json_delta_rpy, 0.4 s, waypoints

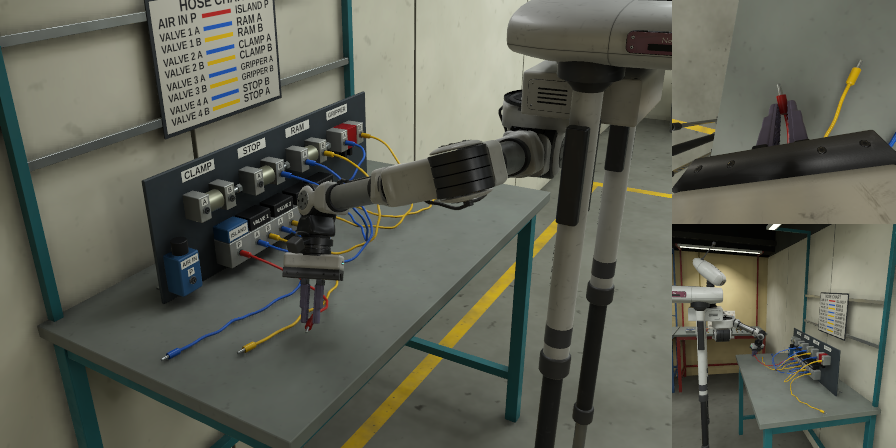R 521 395 62, -20 46 -86, 92 39 0, 12. Base. Camera -190 1304 769, 53 -75 -41, -83 -56 -4

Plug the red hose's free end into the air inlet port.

{"arm": {"position": {"x": 57.5, "y": -9.2, "z": 18.6}, "rotation": {"roll": 0.1, "pitch": -0.3, "yaw": -26.8}, "grip": 0.00}}
